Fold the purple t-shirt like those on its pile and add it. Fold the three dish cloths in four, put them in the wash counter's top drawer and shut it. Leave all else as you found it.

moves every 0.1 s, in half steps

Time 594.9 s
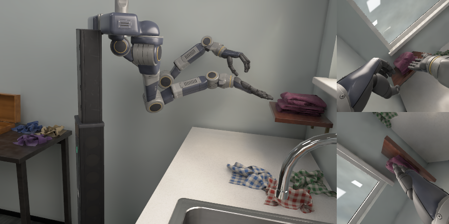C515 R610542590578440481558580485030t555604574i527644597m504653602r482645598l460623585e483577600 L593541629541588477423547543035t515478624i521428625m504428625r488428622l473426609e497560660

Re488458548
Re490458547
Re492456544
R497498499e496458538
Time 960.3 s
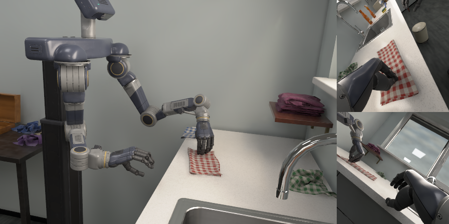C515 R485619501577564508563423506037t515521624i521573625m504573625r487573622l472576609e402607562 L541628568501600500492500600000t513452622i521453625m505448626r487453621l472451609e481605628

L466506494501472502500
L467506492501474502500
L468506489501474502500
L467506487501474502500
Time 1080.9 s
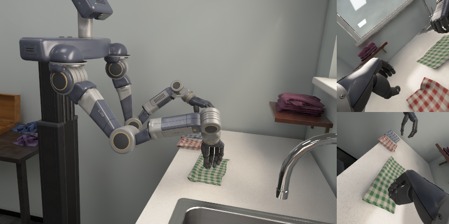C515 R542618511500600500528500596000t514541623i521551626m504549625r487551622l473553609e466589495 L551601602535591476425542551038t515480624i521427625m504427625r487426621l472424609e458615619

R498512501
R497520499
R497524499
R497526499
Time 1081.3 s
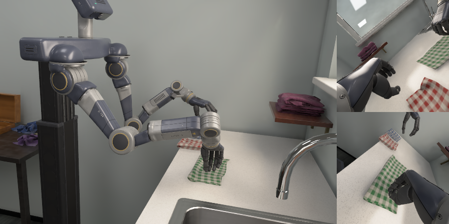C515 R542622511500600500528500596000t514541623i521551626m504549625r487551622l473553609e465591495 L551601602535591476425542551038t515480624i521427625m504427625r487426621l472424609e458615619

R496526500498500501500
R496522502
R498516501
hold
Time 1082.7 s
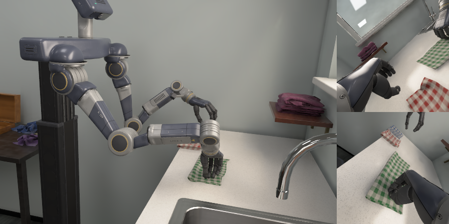C515 R542628511500600500528500596000t514542623i521550625m504548625r487548622l473551609e464592496 L551601602535591476425542551038t515480624i521427625m504427625r487426621l472424609e458615619

R496502500t506535480i497479489m501490494
Rt506533481
Rt507530482i497479489m503491495
R497502499
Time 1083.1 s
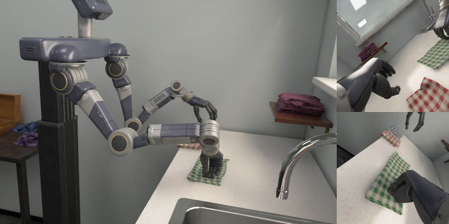C515 R542628511500600500528500596000t513549621i522549625m502548624r487547622l473549609e464592496 L551601602535591476425542551038t515480624i521427625m504427625r487426621l472424609e458615619

hold
R496502497
R496502493
R494502487500502500500
R491502482500504500500
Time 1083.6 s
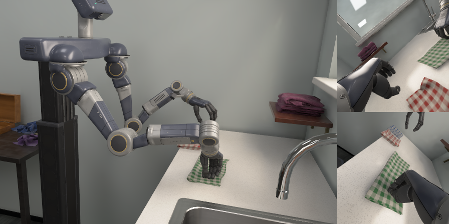C515 R541628509500600500529500596000t513549621i522549625m502548624r487547622l473549609e464592496 L551601602535591476425542551038t515480624i521427625m504427625r487426621l472424609e458615619

R489502478500504500500
R486504476500504500500
R483504475500506500500
R480504477500510500500
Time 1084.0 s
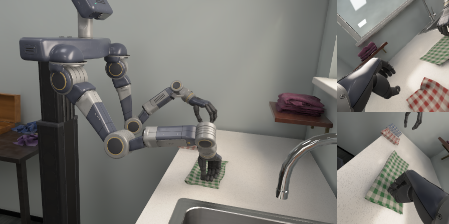C515 R539628505500600500533500594000t513549621i522549625m502548624r487547622l473549609e462594494 L551601602535591476425542551038t515480624i521427625m504427625r487426621l472424609e458615619

R478504482501514502500
R473504486501520502500
R467504492500524500500
R463504498500528500500
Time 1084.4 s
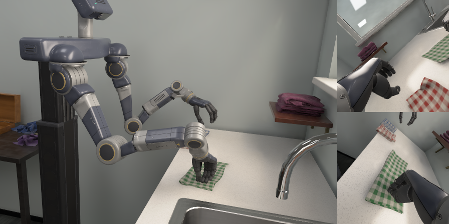C515 R533628502501600500547499588000t513549621i522549625m502548624r487547622l473549609e455600494 L551601602535591476425542551038t515480624i521427625m504427625r487426621l472424609e458615619

R463506502499528503500
R465504506499528503500
R469504513500528500500
R473506518500528500500
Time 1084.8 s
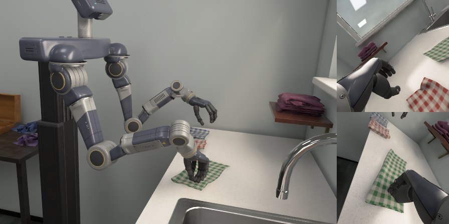C515 R527628504501600500565499576000t513549621i522549625m502548624r487547622l473549609e446607498 L551601602535591476425542551038t515480624i521427625m504427625r487426621l472424609e458615619

R474506524501528502500
R477504529501528502500
R477504531501526502500
R479504530499526503500
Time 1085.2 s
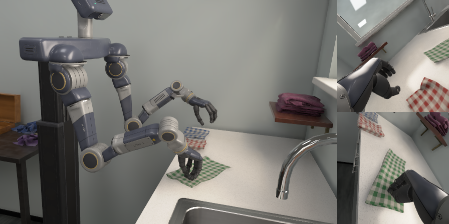C515 R523628510500600500579500562000t513549621i522549625m502548624r487547622l473549609e438612503 L551601602535591476425542551038t515480624i521427625m504427625r487426621l472424609e458615619

R482504531499528503500
R485504532500528500500
R484504537500528500500
R487504537500528500500
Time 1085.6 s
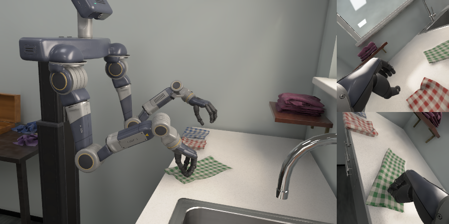C515 R520628517500600500590500544000t513549621i522549625m502548624r487547622l473549609e432614508 L551601602535591476425542551038t515480624i521427625m504427625r487426621l472424609e458615619

R488504539500528500500
R491504540501528502500
R493504539501526502500
R495504540500526500500
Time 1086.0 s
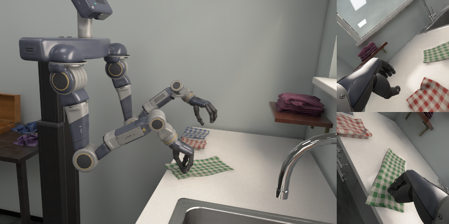C515 R519628525500600500597500525000t513549621i522549625m502548624r487547622l473549609e428616511 L551601602535591476425542551038t515480624i521427625m504427625r487426621l472424609e458615619

R496504542500528500500
R496504542500528500500
R497504544501528502500
R500504545501528502500
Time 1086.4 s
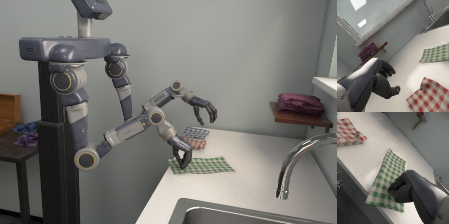C515 R519628534500600500600500504000t513549621i522549625m502548624r487547622l473549609e428616513 L551601602535591476425542551038t515480624i521427625m504427625r487426621l472424609e458615619

R501504544500528500500
R501504544500528500500
R502504546500526500500
R504504545500524500500
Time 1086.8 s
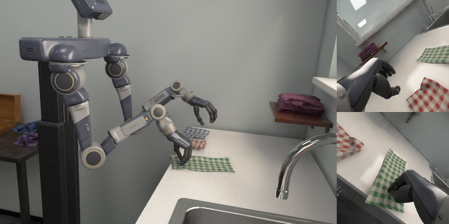C515 R520628543500600500599500484000t513549621i522549625m502548624r487547622l473549609e432615516 L551601602535591476425542551038t515480624i521427625m504427625r487426621l472424609e458615619

R503504543501524502500
R503504543501524502500
R503504538500522500500
R502504535500518500500
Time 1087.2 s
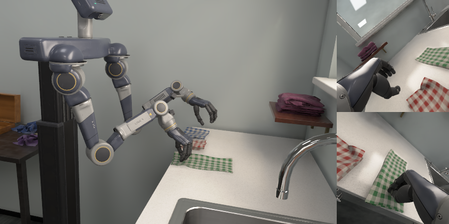C515 R521628551500600500595500468000t513549621i522549625m502548624r487547622l473549609e438613519 L551601602535591476425542551038t515480624i521427625m504427625r487426621l472424609e458615619

R499504530501514502500
R497504526501512502500
R497504521500510500500
R497504517500506500500
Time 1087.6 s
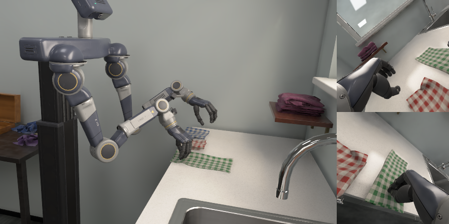C515 R522628557500600500592500461000t513549621i522549625m502548624r487547622l473549609e441612522 L551601602535591476425542551038t515480624i521427625m504427625r487426621l472424609e458615619

R496504511500504500500
R496506506
R495506504501502502500
hold
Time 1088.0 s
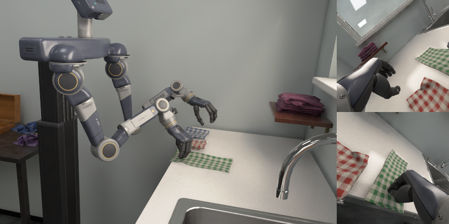C515 R521628558500600500591500459000t513549621i522549625m502548624r487547622l473549609e442611523 L551601602535591476425542551038t515480624i521427625m504427625r487426621l472424609e458615619

hold
hold
R495504498500498500500
R492504497
R489504496498496501500
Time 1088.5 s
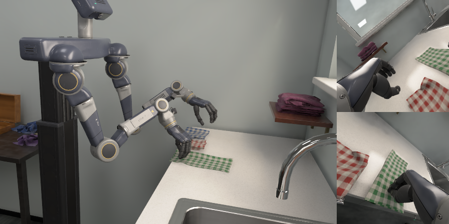C515 R521628558501600500592500460000t513549621i522549625m502548624r487547622l473549609e442611523 L551602602535591476425542551038t515480624i521427625m504427625r487426621l472424609e458615619

R486504494499494503500
R483506493501494502500
R483506493500494500500
R486504494
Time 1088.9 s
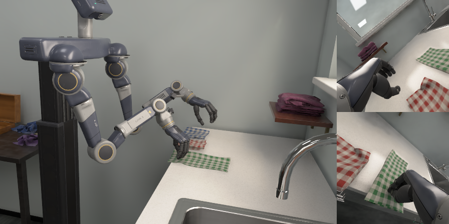C515 R518628557501600500593499464000t513549621i522549625m502548624r487547622l473549609e439612521 L551601602535591476425542551038t515480624i521427625m504427625r487426621l472424609e458615619

R488506493499496503500
hold
hold
hold
R494504496t506525485i497483491m503492495r500501500l499501500
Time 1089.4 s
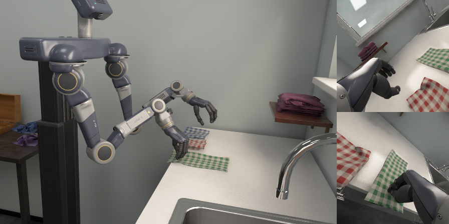C515 R518628556500600500594500465000t513549621i522549625m502548625r487547622l473549609e438613521 L551601602535591476425542551038t515480624i521427625m504427625r487426621l472424609e458615619

R494502496t504509495i499495497m502500498r500506500l499505500
R494500496t502491502i499507500m500508500r500511500l499510501
R496500497t501484503i499510500m499509500r500514501l500510500
R498498496i499511500m500510501r500509500l500507500
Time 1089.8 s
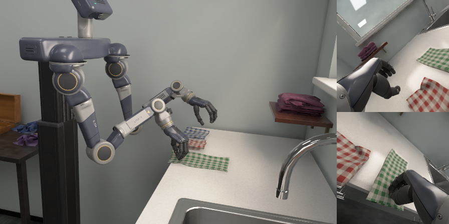C515 R517628556499600500594500465002t515539623i521556625m504556624r487560622l472559610e438613521 L551601602535591476425542551038t515480624i521427625m504427625r487426621l472424609e458615619

Ri499509500l501506499
Rt500495501i499507501
R497498499i500502501
Ri500499500m500501500
Ri500497500
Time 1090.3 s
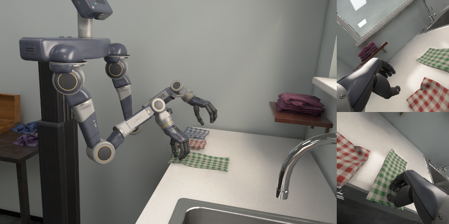C515 R517628555499600500594501465015t515533624i521563626m504561625r487562622l473564609e438613521 L551601602535591476425542551038t515480624i521427625m504427625r487426621l472424609e458615619

hold
R497494499
R499486498502498499500
R499478498502496499500
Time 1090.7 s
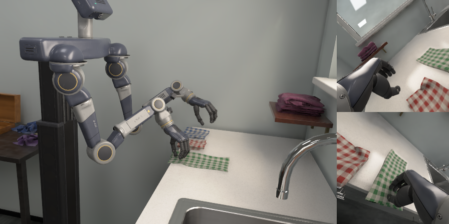C515 R517626555500600500594500466014t515532624i521561625m504561625r487562622l473564609e439613521 L551601602535591476425542551038t515480624i521427625m504427625r487426621l472424609e458615619

R500474496
R500476496499496498500
R501478497
R499484498
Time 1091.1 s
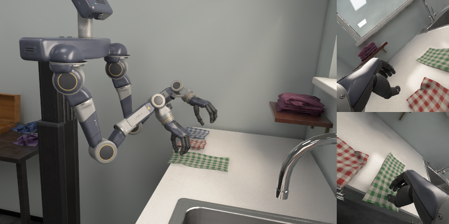C515 R518622555500600500595500468014t515532624i521561625m504561625r487562622l473564609e441612521 L551601602535591476425542551038t515480624i521427625m504427625r487426621l472424609e458615619

hold
hold
hold
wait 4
R499498494500498500500t500495500i500505500m500505500r500505500l500505500 L493500499499500498500
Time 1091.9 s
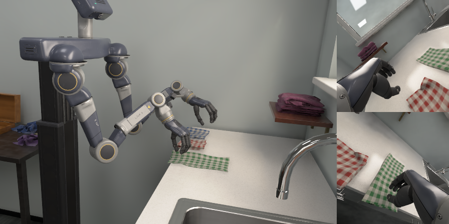C515 R518621555500600500595500468014t515532624i521561625m504561625r487562622l473564609e441612521 L551601602535591476425542551038t515480624i521427625m504427625r487426621l472424609e458615619

R499494489t500487500i500514500m500514500r501510500l500513501 L488500497
R497490481502496499500t500479500i500521500m500521500r501516500l499520501 L479502493498500496500
R498484474502494499500t500480500i500520500m500517500r500520500l500519500 L471504490496500493500
R500480464500494500500m500512500r500513500l500512499 L461508488494500492500
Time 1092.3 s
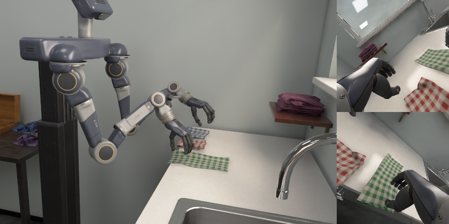C515 R518619551500600501596500471054t515513625i521582626m504581625r488579622l472584610e440612520 L548602601538589475426545550038t515480624i521427625m504427625r487426621l472424609e452616618

R503476456500492500500r500508500 L452510484493500490500
R503474452500490500500 L446514482492500488500
R502474450500490500500 L443514479491500487500
R502476450500490500500 L442516477491500487500
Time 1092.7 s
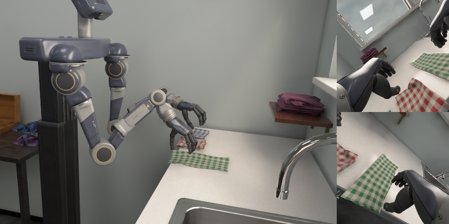C515 R519614541500600500598500478065t515507624i521587626m504586625r488587622l472589609e441612517 L537605597545584469430555547038t515480624i521427625m504427625r487426621l472424609e434618618

R505480451500490500500 L444516476492502488500
R505484451500490500500 L447518475492502488500
R504488454500490500500 L448518472492500488500
R503492456500490500500 L447518473492500488500
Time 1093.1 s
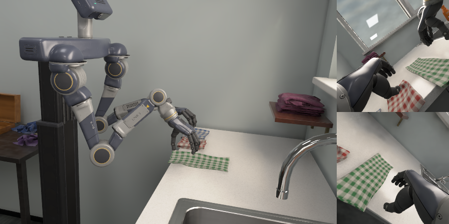C515 R521610531500600501599500486065t515507624i521587626m504586625r488587622l472589609e441612514 L526609591552577464436563544038t515480624i521427625m504427625r487426621l472424609e413614618

R505496455500490500500 L446518471493500490500
R505496455500488500500 L445518469494500492500
R505496455500488500500 L446518466495502494500
R506496457499490498500 L446520466496500493500
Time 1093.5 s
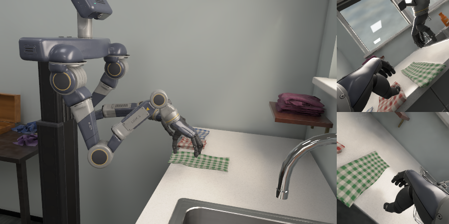C515 R522609521499600501600501494065t515507624i521587626m504586625r488587622l472589609e441611511 L514612585557572461441569541038t515480624i521427625m504427625r487426621l472424609e395605621

R506498457499490498500 L447520464496500491500
R505498460500490500500 L451522464494500492500
R505496464500490500500 L459524462495500494500
R504498467500490500500 L468526462496500493500
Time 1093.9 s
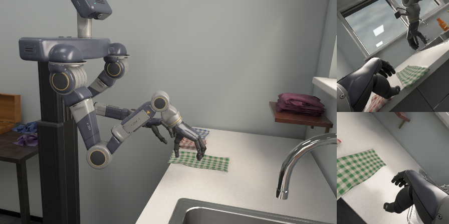C515 R524609512500600501600500502065t515507624i521587626m504586625r488587622l472589609e442611508 L504617576561567458444574537038t515480624i521427625m504427625r487426621l472424609e385597623

R503500470500488500500 L474528461496502493500
R503498474500488500500 L482530458496502493500
R503498479500488500500 L486534458497500495500e500498469
R502498481499488498500 L489536463498500496500e505504484
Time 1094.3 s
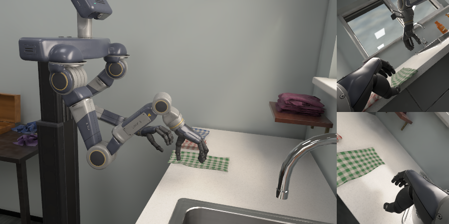C515 R525609506500600501599500511065t515507624i521587626m504586625r488587622l472589609e444610506 L500624567564563457448578536038t515480624i521427625m504427625r487426621l472424609e383594615

R502500486499490498500 L489536468e506506490
R502500490500492500500 L489532474499500498500e507508496
R501498493500494500500 L493526481499500498500e507508501
R498498496500496500500 L496516487e509508505
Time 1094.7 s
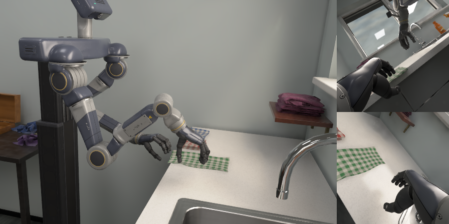C515 R525609503500600501598500518065t515507624i521587626m504586625r488587622l472589609e444609504 L499631561565562456449579535038t515480624i521427625m504427625r487426621l472424609e384596614

R497498499 L496510493e505506506
hold
R498498501
hold
